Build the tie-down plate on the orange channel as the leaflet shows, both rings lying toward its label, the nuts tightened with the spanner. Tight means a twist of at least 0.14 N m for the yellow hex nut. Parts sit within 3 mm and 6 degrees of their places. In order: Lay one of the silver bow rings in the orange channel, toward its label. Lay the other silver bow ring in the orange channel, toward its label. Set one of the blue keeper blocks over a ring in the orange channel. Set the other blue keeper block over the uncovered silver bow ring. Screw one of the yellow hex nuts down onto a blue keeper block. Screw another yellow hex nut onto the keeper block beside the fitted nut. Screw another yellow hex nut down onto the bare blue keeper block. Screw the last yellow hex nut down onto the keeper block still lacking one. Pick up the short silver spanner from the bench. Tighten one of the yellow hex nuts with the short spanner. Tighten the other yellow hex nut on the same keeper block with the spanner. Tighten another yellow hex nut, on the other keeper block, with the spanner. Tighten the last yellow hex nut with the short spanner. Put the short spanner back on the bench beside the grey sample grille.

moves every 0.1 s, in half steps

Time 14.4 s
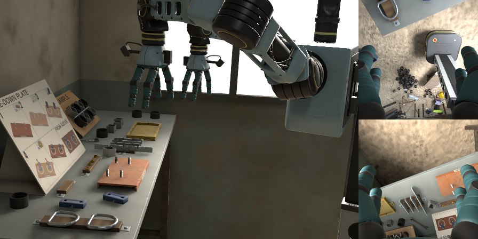C514 R518569635500600500455500411112t519434631i519566631m481566631r481434631e582525676 L484554534500600500545500589111t519566631i519434631m481434631r481566631e529502471

R503500500 L503498500
B503499499
B510495497
B520489493
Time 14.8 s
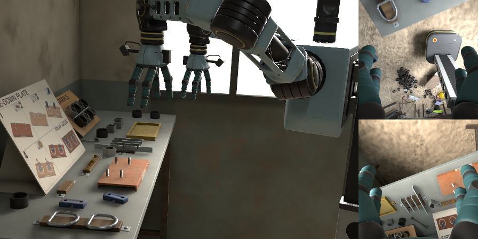C514 R517568637500600501454501411112t519434631i519566631m481566631r481434631e581525678 L483554536500600501546499589111t519566631i519434631m481434631r481566631e527501473

R499502508 B530484490
B538480487
B544476484
B549473482
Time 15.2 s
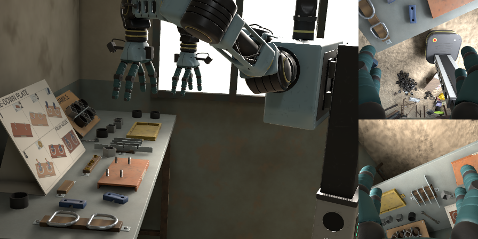C514 R510569654500600500451500413112t519434631i519566631m481566631r481434631e576525693 L472554555500600500549500587111t519566631i519434631m481434631r481566631e514501491

B552472482
B552472482
B550473483
B547475484
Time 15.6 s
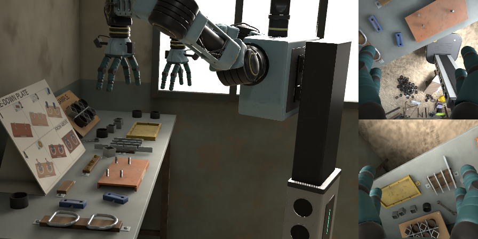C514 R500569683500600500446500416112t519434631i519566631m481566631r481434631e569525715 L457554586500600500554500584111t519566631i519434631m481434631r481566631e497502516

B541478486
B534482488
B525486491
B515492494
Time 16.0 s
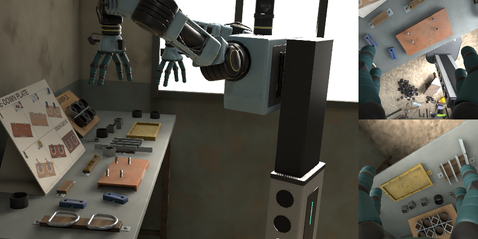C514 R496569700500600500443500418112t519434631i519566631m481566631r481434631e565525731 L449554604500600500557500582111t519566631i519434631m481434631r481566631e486502534

hold
hold
hold
hold
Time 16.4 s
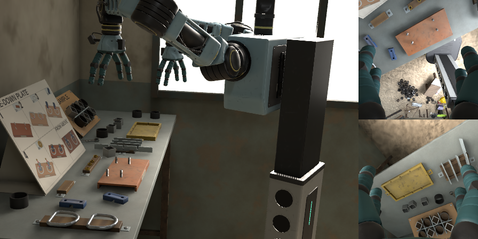C514 R496568699500600500443500418112t519434631i519566631m481566631r481434631e565525732 L449554603500600500557500582111t519566631i519434631m481434631r481566631e485502536

hold
hold
hold
hold
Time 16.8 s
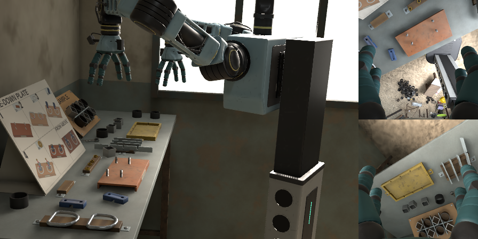C514 R496569700500600500443500418112t519434631i519566631m481566631r481434631e564525732 L449554605500600500557500582111t519566631i519434631m481434631r481566631e485502536

hold
hold
hold
L504512475500496500500t500498500i500503500m500503500r500497500
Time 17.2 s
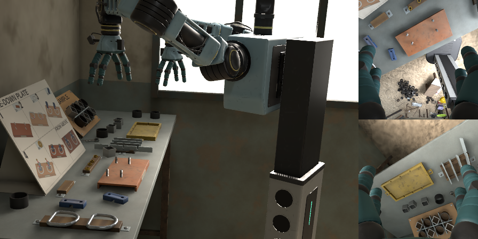C514 R496569700500600500443500418112t519434631i519566631m481566631r481434631e564525732 L449554604500600500557500582111t519566631i519434631m481434631r481566631e485502536

L507526448500492500500t500488500i500512500m500512500r500488500
L508538427500488500500t500488500i500512500m500512500r500488500
L510544418500488500500i500508500m500508500r500492500
L511546417500488500500t500494501i500510502m500510502r500490502
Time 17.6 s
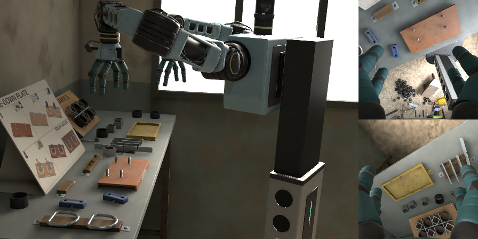C514 R496569700500600500443500418112t519434631i519566631m481566631r481434631e564525732 L450559594500600501552499585093t519554631i519445631m481445631r481555631e486514527

Re496500498 L510546426497490500500t500498500i500502500m500502500r500498500e493698470
L510542436497490500500t500489501i500517501m500517501r500483501e504670485
L510542436497488500500t500500499i500499499m500499499r500501499e527610485
L510538433496486501500t500494500i500509500m500509500r500491500e542560476
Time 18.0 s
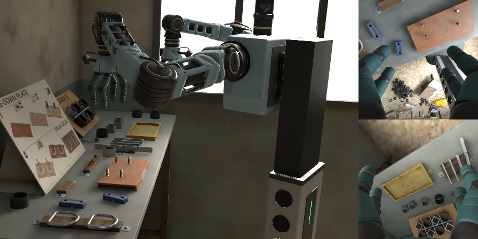C514 R495569700500600500443500418112t519434631i519566631m481566631r481434631e564525732 L450567582500600502547498588078t519548632i519454632m481454632r481546632e487543523

L512534432496488501500t500505499i500493498m500493498r500507498e549536472
L512542415496486501500e564536468
L511558390497482500500i500493499m500493499r500507499e587548463
L512572365497478500500e610554461
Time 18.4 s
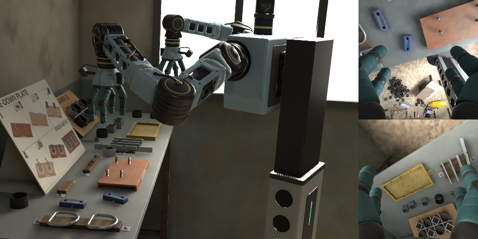C514 R496569700500600500443500418112t519434631i519566631m481566631r481434631e564525732 L452575567500600502539498592086t519552631i519449631m481449631r481551631e498552517

L514580351497476500500e619558470
L516582347496476501500e617554481
L516582347496476501500e606544492
L516584347496474501500e595534497
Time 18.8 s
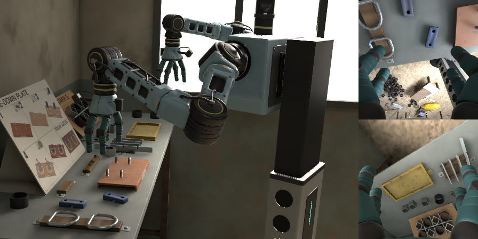C514 R496569700500600500443500418112t519434631i519566631m481566631r481434631e564525732 L453589542500600502526498597088t519552631i519448631m481448631r481552631e517561513

L515584348496474501500e582524500
L515586358496476501500e565522504
L515590375496480501500e549524509
L513592409496486501500
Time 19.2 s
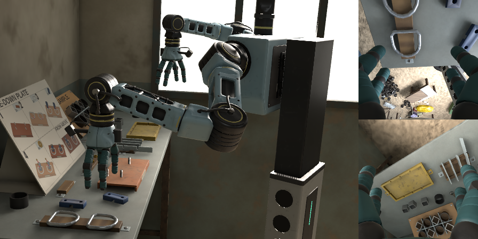C514 R496569700500600500443500418112t519434631i519566631m481566631r481434631e564525732 L455604519500600501513499599088t519552631i519448631m481448631r481552631e529566514

L510592446
L505582474
L503568490
L503548498
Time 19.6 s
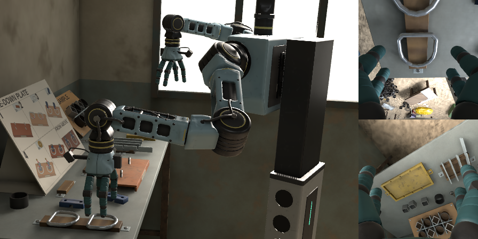C514 R496569700500600500443500418112t519434631i519566631m481566631r481434631e564525732 L456616515501600500511500599088t519552631i519448631m481448631r481552631e532569516

hold
hold
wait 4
L504498499
L504496499
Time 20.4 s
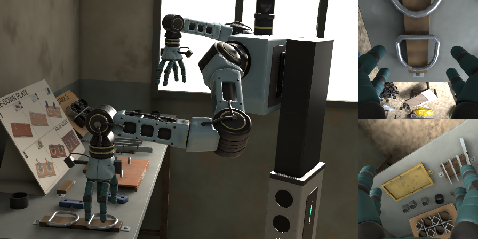C514 R496569700500600500443500418112t519434631i519566631m481566631r481434631e564525732 L456620515500600500511500599088t519552631i519448631m481448631r481552631e532570516

hold
hold
hold
L500512500500498500500
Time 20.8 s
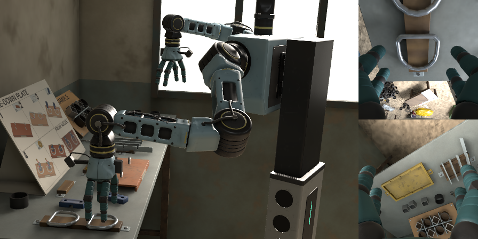C514 R496569700500600500443500418112t519434631i519566631m481566631r481434631e564525732 L456619514500600500511500599088t519552631i519448631m481448631r481552631e533570516

L500526500500496500500
L500534500
L500536500501496502500
L500532500501498502500
